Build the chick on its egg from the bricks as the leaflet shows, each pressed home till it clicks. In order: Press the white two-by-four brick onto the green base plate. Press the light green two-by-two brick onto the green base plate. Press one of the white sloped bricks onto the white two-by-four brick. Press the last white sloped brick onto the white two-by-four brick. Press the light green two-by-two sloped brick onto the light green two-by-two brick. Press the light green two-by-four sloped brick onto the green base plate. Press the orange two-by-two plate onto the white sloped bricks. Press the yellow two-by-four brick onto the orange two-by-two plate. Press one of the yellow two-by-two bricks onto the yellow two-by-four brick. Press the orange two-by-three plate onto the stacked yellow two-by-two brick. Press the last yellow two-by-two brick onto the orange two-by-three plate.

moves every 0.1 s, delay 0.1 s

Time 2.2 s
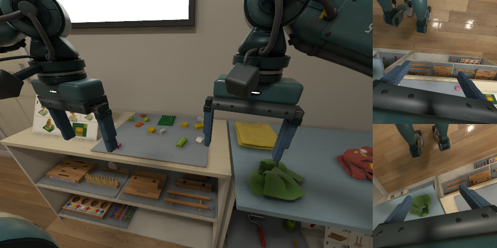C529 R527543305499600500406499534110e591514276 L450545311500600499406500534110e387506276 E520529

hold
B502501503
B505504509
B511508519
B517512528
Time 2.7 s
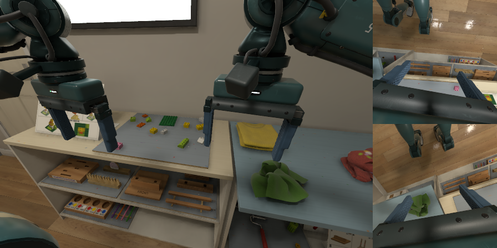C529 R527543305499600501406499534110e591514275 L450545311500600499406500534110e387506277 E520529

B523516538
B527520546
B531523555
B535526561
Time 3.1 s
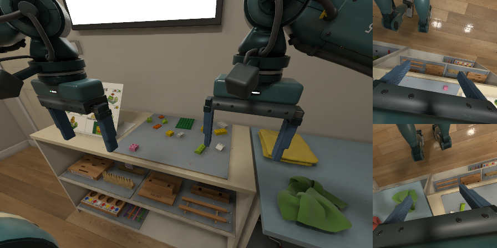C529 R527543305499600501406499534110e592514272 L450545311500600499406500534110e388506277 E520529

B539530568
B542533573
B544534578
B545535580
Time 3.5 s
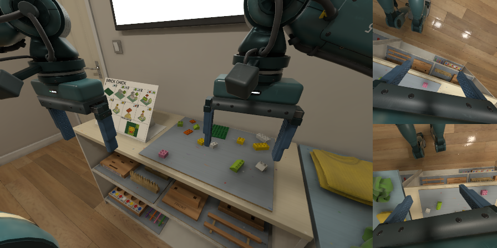C529 R527543305499600500406499534110e593514271 L450545311500600499406500534110e389506276 E520529

B547537583
B548538584
B547538584
B546537582
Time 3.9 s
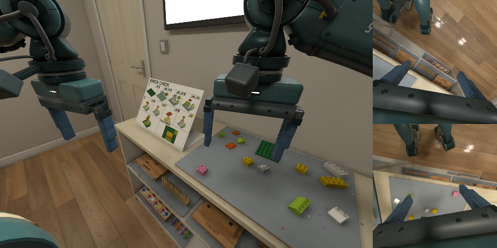C529 R527543305499600500406499534110e593514270 L450545311500600499406500534110e389506276 E520529

B545535580
B544533577
B541532572
B538529566
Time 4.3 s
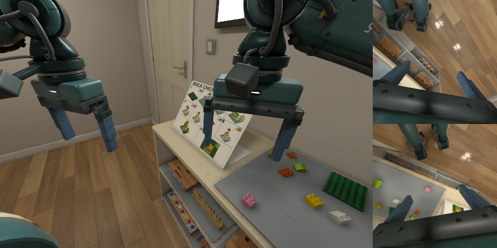C529 R527543305499600500406499534110e593514271 L450545311500600499406500534110e389506276 E520529

B534526559
B530522553
B526519545
B521515536
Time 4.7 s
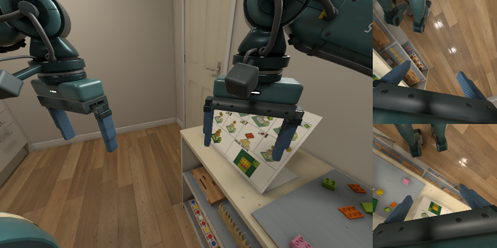C529 R527543305499600500406499534110e592514273 L451545311500600499406500534110e388506276 E520529

B515511526
B510507517
hold
hold
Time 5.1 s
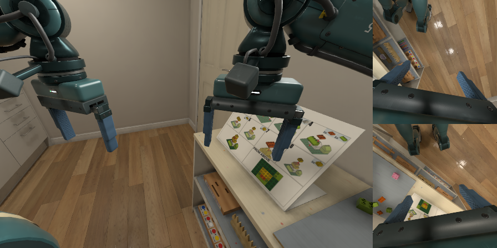C529 R527543305500600500406499534110e591514275 L451545311500600499406500534110e387506276 E520529

hold
hold
hold
E499500
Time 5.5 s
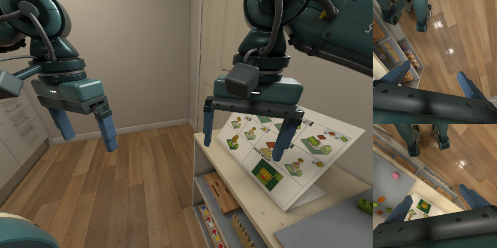C529 R527543305499600500406499534110e591514276 L451545311500600499406500534110e387506276 E520529

E487501
E462502
E428504
E395505
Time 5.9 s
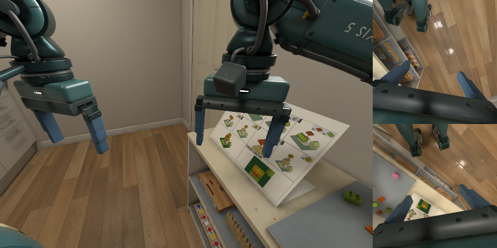C529 R521543306499600500404499526110e587514283 L444545307500600499403500526110e383506267 E515529

E369506
E354507
E350507
E358507
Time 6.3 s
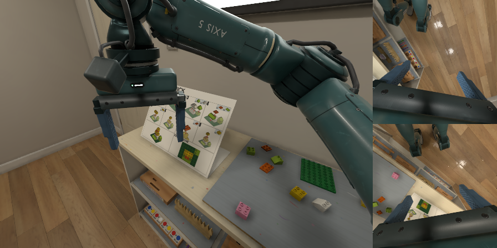C531 R477542305499600500404499473110e546514319 L411544266500600499404500473110e379505200 E484531

E377506
E406505
E441503
hold
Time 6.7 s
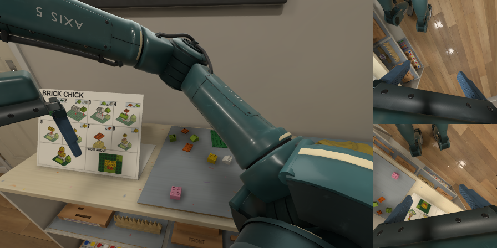C532 R442541284499600500429499429110e495513329 L404544217501600500429500429110e408504145 E455532

hold
hold
hold
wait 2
R501494501
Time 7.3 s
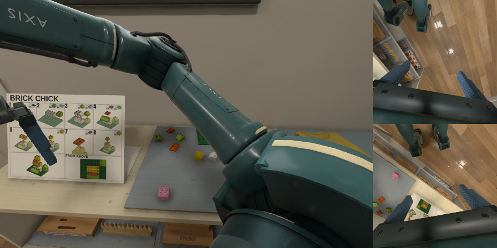C532 R439541280499600500434499425110e489513329 L405544211501600500434500425110e414504139 E451532

R504489503500500500460e508488500
R513492511500502500460e521483507
R524499521501504500460e536482515
R535508531501510500460e552481520
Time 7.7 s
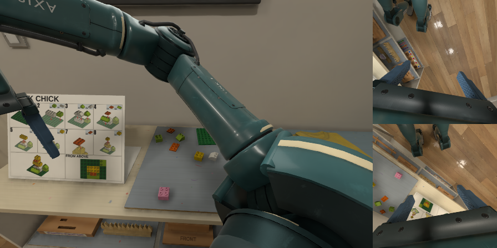C532 R442539283499600500433499426096e493509330 L405544211501600500434500425110e414504139 E451532

R542514536501515500460e559490524
R546518539501518499466e558504526
R547519540501519499500e557514524
R547519541502519500500e559519520
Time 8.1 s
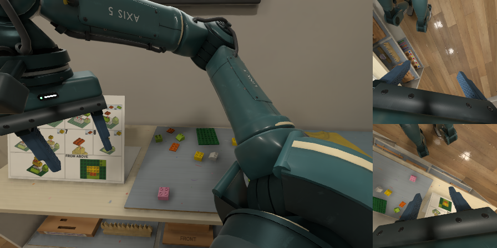C532 R460545298500600502418501442060e515506339 L405544211501600500434500425110e414504138 E451532

R548519541502519500500e560523516
R547518541502519500500e560525510
R547518541502519500500e560528504
R548519541502519500500e561532499
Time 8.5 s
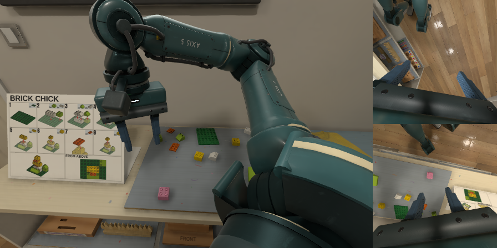C532 R480553315499600504406501467048e541515346 L405544211501600500434500425110e414504138 E451532

R547519541502519500500e559532493
R547519541502519500500
R547518541503519500500
R547518542503519500500
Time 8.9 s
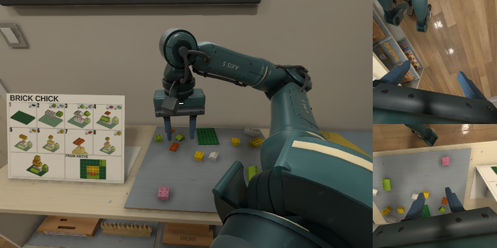C532 R500561332500600506400500494048e566529344 L405544211501600500434500425110e414504139 E451532

R547518542503518501500
R547519542502519501500
R547518542502519501500
R547518543503519501500
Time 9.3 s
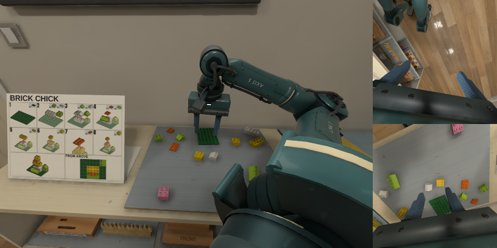C532 R520569349500600508402498522048e586542333 L405544211501600500434500425110e414504139 E451532

R547519543503519501500
R548519543503519501500
R548519543503519501500e517501478
R548518543503519501500
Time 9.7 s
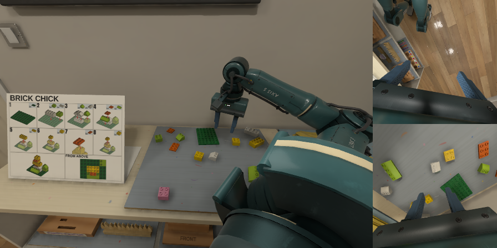C532 R540577366501599511412495547048e596549322 L405544211501600500434500425110e414504139 E451532

R548518544503519502500
R548518544503519502500
R548518544503519502500e501501498
R547518543503518502500e497500505
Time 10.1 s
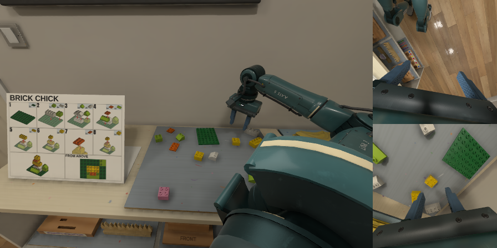C532 R560585383501599514428491569048e600548316 L405544211501600500434500425110e414504139 E451532

R546518542503516501500e495498508
R542518538502510500500e492499512
R535517532
R524517522
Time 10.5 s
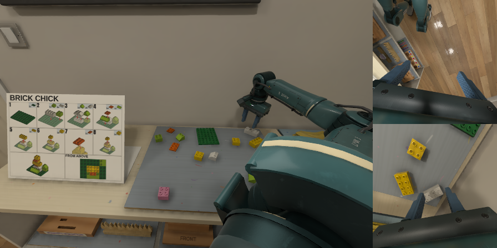C532 R579593399502599515443488581048e599548319 L405544211501600500434500425110e414504139 E451532

R514516514
R505513507
R501509503
hold
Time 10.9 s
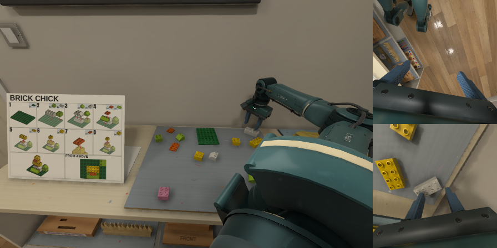C532 R584599403502599516442488581048e597547321 L405544211501600500434500425110e414504139 E451532

hold
hold
hold
R501500498497495500538
R501500495493490500500
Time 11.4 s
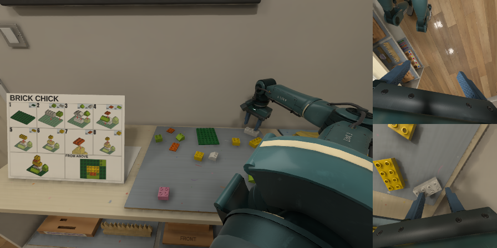C532 R584600404502599516442488581048e597547321 L405544211501600500434500425110e414504139 E451532

R501499493491487500500
R501499493490486500500
R501499494492489500500
R501500496495493500500
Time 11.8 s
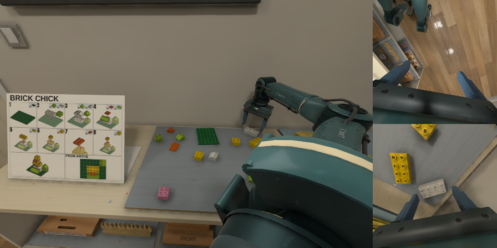C532 R584600401500600503428498569082e594546324 L405544211501600500434500425110e414504139 E451532

R501500498498497500500
R501500499499499500500
R500500500
hold
hold
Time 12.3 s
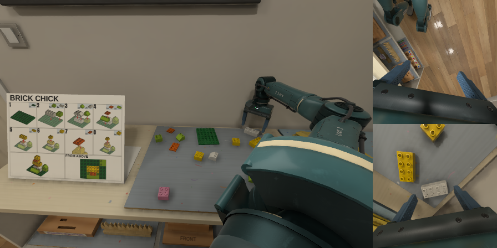C532 R585600400500600500425500566086e593545326 L405544211501600500434500425110e414504139 E451532

R500503500
R500506500
R500509500
R500510500500500500460
R500510500500500500460
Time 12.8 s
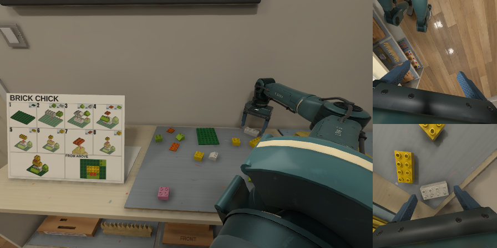C532 R585602400500600500425500566086e593545326 L405544211501600500434500425110e414504139 E451532

R500508500500500500460
R500505500500500500460
R500502500500500500460
R500502500500500500490
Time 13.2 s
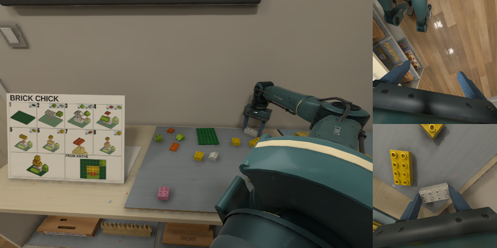C532 R585605400500600500425500566063e593545326 L405544211501600500434500425110e414504139 E451532

R500502500500500500490
R500502500500500500490
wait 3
R500496500
R499489500
R498480500
R493476499500501500500
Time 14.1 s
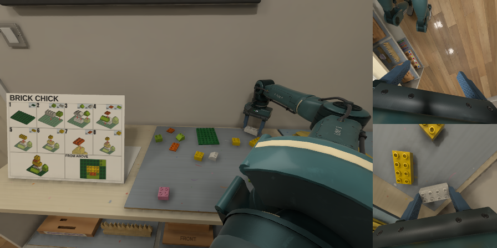C532 R584602400500600500425500566062e593545326 L405544211501600500434500425110e414504139 E451532

R480481498500507500500
R466489497500514500500
R451494496499520501500
R442497494499525501500
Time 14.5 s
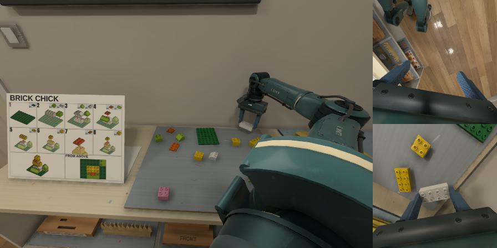C532 R574595399500600500435500576062e593545326 L405544211501600500434500425110e414504139 E451532

R438499494500527501500
R438499494500528501500
R438499494499528501500
R440499494499527501500
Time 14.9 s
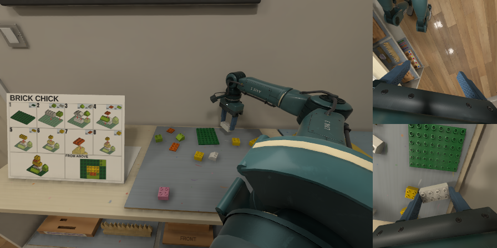C532 R548594397499600500469500595062e587543332 L405544211501600500434500425110e414504139 E451532

R448502495499522501500
R458506496500515500500
R474511498500508500500
R488515499
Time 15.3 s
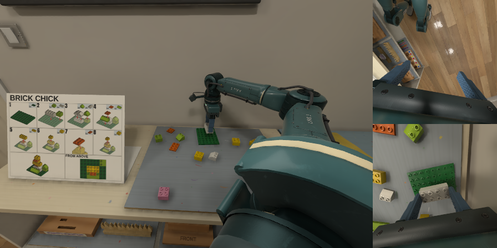C532 R528596395499600500496500600062e578542339 L405544211501600500434500425110e414504139 E451532

R497513500
R499509500
hold
hold
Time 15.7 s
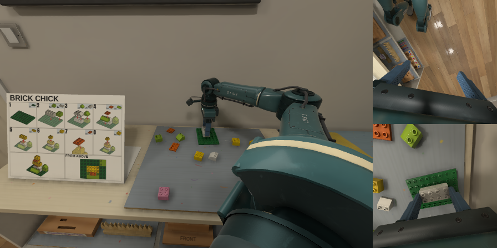C532 R526600395499600500497500600062e577542340 L405544211501600500434500425110e414504139 E451532

R500500500
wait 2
R502501499
R504501498
R505502498
R504502499
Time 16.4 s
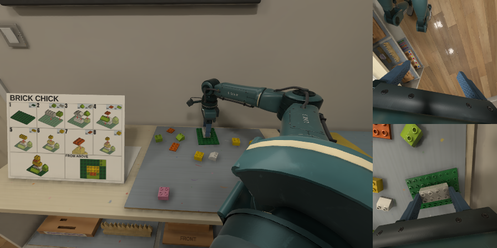C532 R527601395499600500497500600062e577542339 L405544211501600500434500425110e414504139 E451532

R502502499
R501502499
R500503500
R500503500
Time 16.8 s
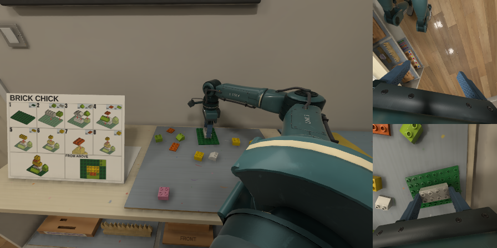C532 R528602394499600500497500600062e578543339 L405544211501600500434500425110e414504139 E451532

R500504500
R500505500
R500507500500500500500
R500509500
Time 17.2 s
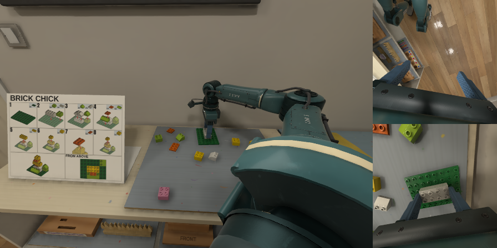C532 R528602395499600500497500600062e578543339 L405544211501600500434500425110e414504139 E451532

R500511500
R500513500
R500515500
R500516500
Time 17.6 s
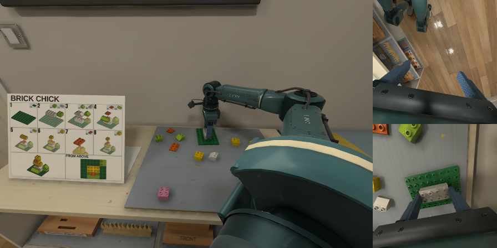C532 R528603395498600501497499600062e578543339 L405544211501600500434500425110e414504139 E451532

R500502501 L500500502
hold
R501501500
hold
